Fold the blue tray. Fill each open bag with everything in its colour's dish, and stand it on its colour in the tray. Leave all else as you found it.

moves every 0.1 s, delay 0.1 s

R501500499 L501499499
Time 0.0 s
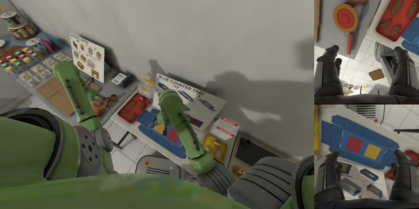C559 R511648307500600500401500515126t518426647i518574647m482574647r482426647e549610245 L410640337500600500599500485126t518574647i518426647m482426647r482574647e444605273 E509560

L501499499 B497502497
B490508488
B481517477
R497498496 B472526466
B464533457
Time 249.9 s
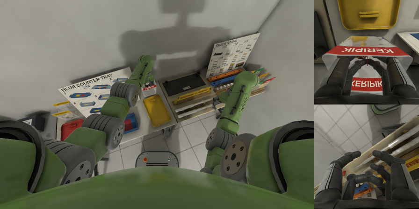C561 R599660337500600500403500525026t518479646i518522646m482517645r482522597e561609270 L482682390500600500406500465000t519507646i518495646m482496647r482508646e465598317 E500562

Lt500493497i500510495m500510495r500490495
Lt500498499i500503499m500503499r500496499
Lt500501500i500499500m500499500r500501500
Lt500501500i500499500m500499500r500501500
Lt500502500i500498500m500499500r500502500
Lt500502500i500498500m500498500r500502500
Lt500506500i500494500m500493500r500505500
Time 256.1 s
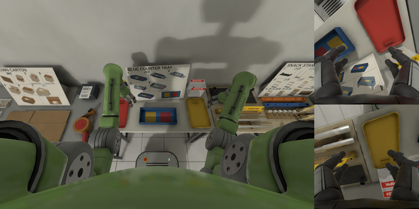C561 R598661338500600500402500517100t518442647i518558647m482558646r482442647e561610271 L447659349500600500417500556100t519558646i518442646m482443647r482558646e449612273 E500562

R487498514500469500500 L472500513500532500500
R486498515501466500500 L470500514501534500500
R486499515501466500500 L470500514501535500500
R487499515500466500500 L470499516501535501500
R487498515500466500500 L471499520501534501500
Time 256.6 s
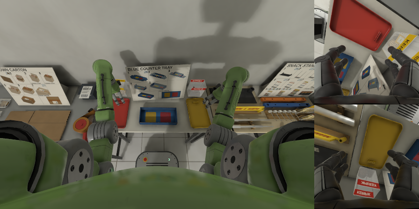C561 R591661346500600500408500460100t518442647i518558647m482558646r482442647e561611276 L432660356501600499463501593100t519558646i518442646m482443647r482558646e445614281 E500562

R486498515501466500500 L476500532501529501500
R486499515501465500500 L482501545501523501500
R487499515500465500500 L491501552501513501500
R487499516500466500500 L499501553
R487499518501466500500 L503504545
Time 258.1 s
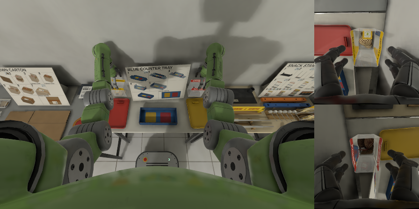C561 R578663389500600499501499400100t518442647i518558647m482558646r482442647e563601313 L423663389500600500503500600101t519558646i518442646m482442647r482558646e438603312 E500562

hold
hold
hold
hold
hold
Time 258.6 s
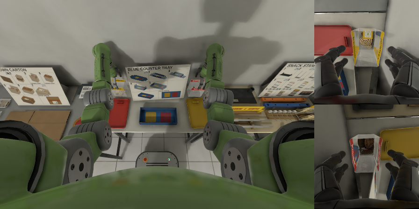C561 R579663390500600500500500400100t518442647i518558647m482558646r482442647e563601314 L423663389500600500503500600101t519558646i518442646m482442647r482558646e438603312 E500562

R500499498 L501500499
hold
L500499499
R500499499
hold
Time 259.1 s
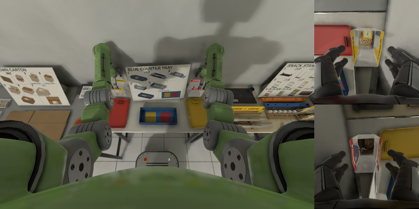C561 R579663390500600500500500400100t518442647i518558647m482558646r482442647e563601314 L423663389500600500503500600101t519558646i518442646m482442647r482558646e438603313 E500562

R499504499t500506500i500495500m500494500r500505500 L499504498t500493500i500506500m500506500r500494500
R496513500t500512500i500490500m500488500r500511500 L498512497t500487500i500512500m500511500r500488500
R495521500i500489500m500487500r500512500 L498521497t500488500i500513500m500512500r500487500
R497527499t500507500i500489500m500487500r500512500 L499527499i500513500m500512500r500487500
R499524498t500504500i500489500m500488500r500512500 L500524499500500501500t500497500i500513500m500512500r500487500
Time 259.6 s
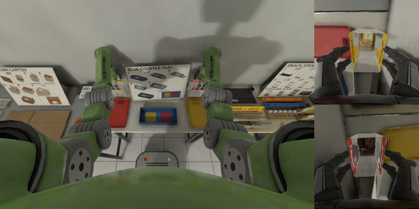C561 R577670390500600499500499400079t518453647i518548647m482546646r482453647e562602314 L423670389500600500503500600077t519546646i518453646m482453647r482546646e438604313 E500562

R500515498501500500500t500504500i500488500m500488500r500512500 L500515498t500497500i500512500m500512500r500488500
R500506499t500505500i500488500m500488500r500512500 L501506498t500494500i500512500m500512500r500488500
R500501498t500507500i500488500m500488500r500512500 Lt500492500i500512500m500512500r500488500
Rt500511500i500488500m500488500r500512500 L500499498t500488500i500512500m500512500r500488500
Rt500512500i500488500m500488500r500512500 Lt500488500i500512500m500512500r500488500
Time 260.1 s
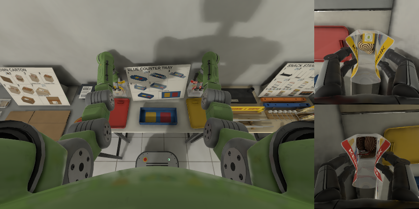C561 R577676390500600500500500400050t518463647i518530647m482527647r482471647e562604314 L423676389499600500503500600047t519536646i518473646m482472647r482527646e438606313 E500562

Rt500512500i500487500m500488500r500512500 Lt500488500i500512500m500512500r500488500
Rt500512500i500487500m500488500r500513500 Lt500488500i500512500m500512500r500488500
Rt500512500i500489500m500495500r500511500 Lt500488500i500505500m500506500r500495500
R500499498t500512500i500494500m500494500r500506500 Lt500488500i500505500m500506500r500495500
R500498498t500502500i500496499m500496499r500504499 L501498498t500499500i500503499m500504499r500497499
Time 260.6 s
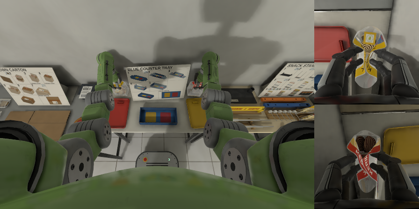C561 R577676390500600500500500400018t518480647i518514647m482516647r482486647e562604314 L422676389499600500503500600018t519519647i518485647m482484647r482515647e438606313 E500562

R500497498t500504498i500490496m500488496r500510496 L500496498t500497498i500510497m500511497r500489497
R500494498t500508497i500485494m500483494r500516494 L500493499t500494497i500515495m500516494r500484494
R500490498t500510496i500485494m500484494r500516494 L500490499t500491497i500515495m500516494r500484494
R500485498 L500485498
R500480499m500488495r500512495 L500481498
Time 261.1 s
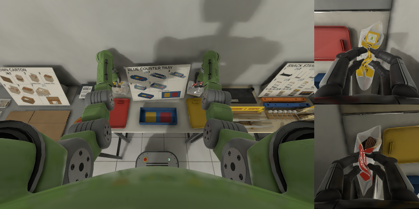C561 R577673390500600500500500400000t518488645i518504644m482508645r482492646e562604314 L423673389499600500503500600000t519512645i518497644m482492645r482508645e438605313 E500562

R500483498 L500483498t500495498i500507497m500512495r500488495
R499491498r500512495
hold
R500499499
hold
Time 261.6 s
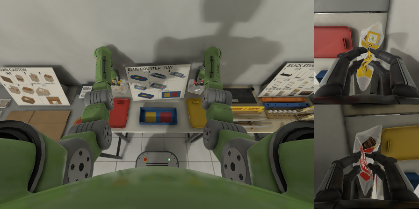C561 R577668390500600500500500400000t518488645i518504644m482508646r482492646e562603314 L422668389499600500503500600000t519512645i518497644m482492646r482507645e438604313 E500562

hold
hold
R500498497 L500498497
hold
hold
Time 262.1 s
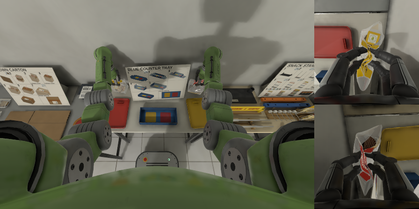C561 R577668390500600500500500400000t518488645i518504644m482508646r482492646e562603313 L422668388499600500503500600000t519512645i518497644m482492646r482507645e438604312 E500562

hold
R499492493 L501491493
R499485485 L501485485
R500487468 L500487468
R500492452 L499492451
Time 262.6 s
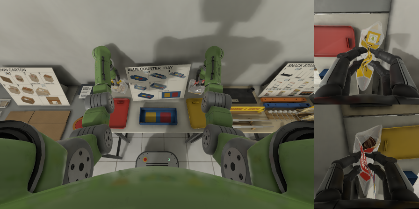C561 R577664383500600501500501400000t518488645i518503644m482508646r482492646e562606306 L423664382499600500503500600000t519512645i518497644m482492646r482507645e439608305 E500562

R499495440 L500494440
R496494437e492523450 L504494436e507522450
R485496440499499501500 L516496440499498499500
R472498447498497501500 L530498448498497499500
R457499460498495500500 L545499462498495500500
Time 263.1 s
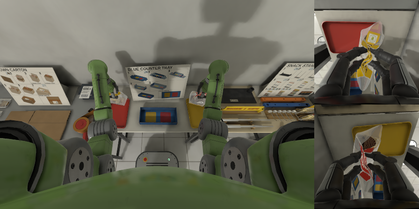C561 R573662357500600502501502400000t518488645i518503644m482508646r482492646e558617285 L428661356500600502501498600000t519512645i518497644m482492646r482507645e443618284 E500562

R446499472498494500500 L555499473498494500500
R440500478498494501500 L560500478498494499500
R438500480498494501500 L561500479499494499500
R438500480499494501500 L562500479499494499500
R439499480499494501500 L561499479499494499500
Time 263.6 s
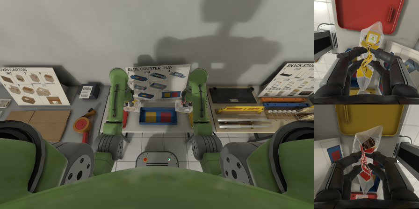C561 R544661343501600501512501401000t518488645i518503644m482508646r482492646e549618268 L457661342499600501491499600000t519512645i518497644m482492646r482507645e451618268 E500562

R443500481499494501500 L557500480499495499500
R449500483499495501500 L551500483499495499500
R461500487500496501500 L540500487499496499500
R472500490500497501500 L529500490500497499500
R485500494 L515500494
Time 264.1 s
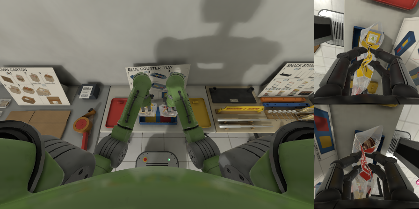C561 R519661335501600501521501402000t518488645i518503644m482508646r482492646e544617264 L483661334499600500483500598000t519512645i518497644m482492646r482507645e456615264 E500562

R494499497
hold
hold
hold
hold
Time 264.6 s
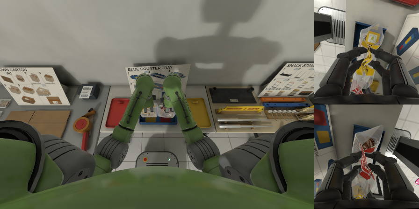C561 R516661334500600500521500402000t518488645i518503644m482508646r482492646e544616264 L485661333500600500482500598000t519512645i518497644m482492646r482508645e457615264 E500562

R500500500 L500499500
hold
R500500500 L500500500
hold
hold
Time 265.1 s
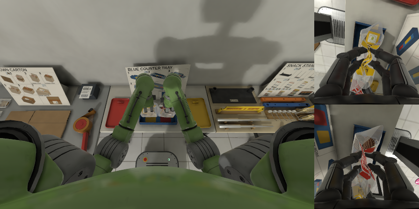C561 R516661334500600500521500402000t518488645i518503644m482508646r482492646e544616264 L485661334500600500482500598000t519512645i518497644m482492646r482508645e457615264 E500562

hold
hold
hold
hold
hold
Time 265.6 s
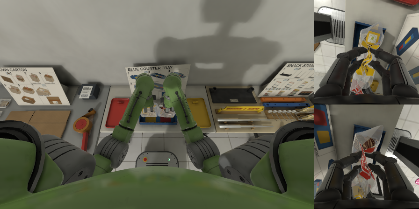C561 R516661334500600500521500402000t518488645i518503644m482508646r482492646e544616264 L485661334500600500482500598000t519512645i518497644m482492646r482508645e457615264 E500562

hold
hold
hold
hold
hold
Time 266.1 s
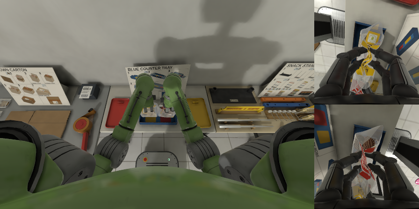C561 R516661334500600500521500402000t518488645i518503644m482508646r482492646e544616264 L485661334500600500482500598000t519512645i518497644m482492646r482508645e457615264 E500562

hold
hold
hold
hold
hold
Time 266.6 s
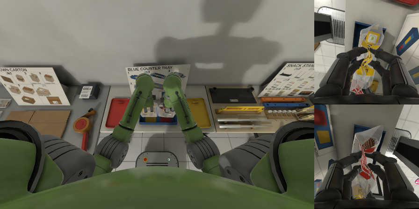C561 R516661334500600500521500402000t518488645i518503644m482508646r482492646e544616264 L485661334500600500482500598000t519512645i518497644m482492646r482508645e457615264 E500562

hold
hold
hold
hold
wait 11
R501509495 L500509496
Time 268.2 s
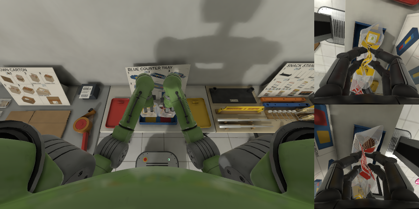C561 R516661334500600500521500402000t518488645i518503644m482508646r482492646e544616264 L485661334500600500482500598000t519512645i518497644m482492646r482508645e457615264 E500562

R502520493 L499520493
R502529494 L499529493
R501531497 L500531497
R500527499e501507497 L500526499e499515498
R500518500 L500518500
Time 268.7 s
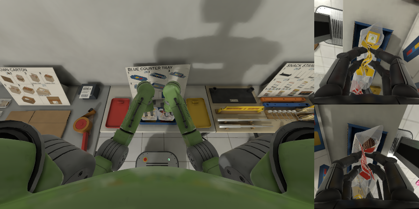C561 R517674332500600500521500402000t518488645i518503644m482508646r482493646e545622262 L485674332499600500482500598000t519512645i518497644m482492646r482508645e456620262 E500562

R500508499 L500508499
Re499508501 L500502498
Re500508501 Le500499500
hold
hold
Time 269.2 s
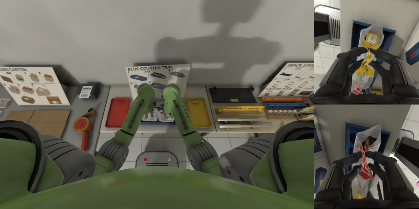C561 R517676332500600500521500402000t518488645i518503644m482508646r482492646e545623261 L485676332500600500482500598000t519512645i518497644m482492646r482508645e456622261 E500562

hold
Rt500503499i500496498m500491496r500509496 Lt500497499i500505498m500509496r500491496
Rt500488503i500514504m500509502r500491502 Lt500512503i500486504m500491502r500509502
Rt500467503i500540505m500535503r500465503 Lt500533503i500460505m500465503r500535503
Rt500459502i500551503m500547501r500453501 Lt500541501i500449502m500453501r500547501
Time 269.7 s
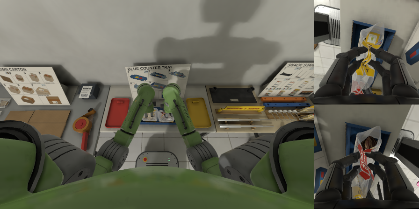C561 R517676332500600500521500402011t518482646i518509645m482511646r482489646e545623261 L485676332500600500482500598011t519518647i518491646m482489646r482511646e456622261 E500562

Rt500469499r500461499 L500500499t500534498i500460499m500461499r500539499
Lt500516498
Ri500508498 Lt500504499
Rm500503499 Lt500499500
hold
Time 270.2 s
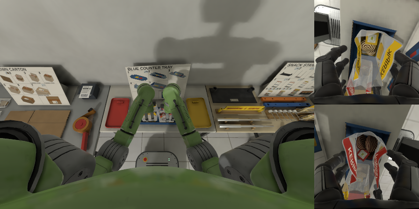C561 R517676332500600500521500402095t518444647i518555647m482555647r482445647e545623261 L485676332500600500482500598095t519556646i518445647m482445647r482555647e456622261 E500562

hold
hold
hold
R500495499 L500495499
R500484499 L500483499
R502471500 L498470500
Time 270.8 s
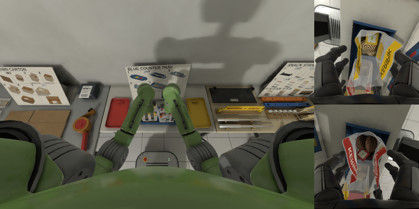C561 R517675332500600500521500402096t518444647i518556647m482556646r482445647e545622261 L485675332500600500482500598095t519556646i518445647m482444647r482556646e456621261 E500562

R506460503 L493460503
R517460509 L482461509
R535472520 L465472520
R548484528 L452484528
R551489531 L448489531
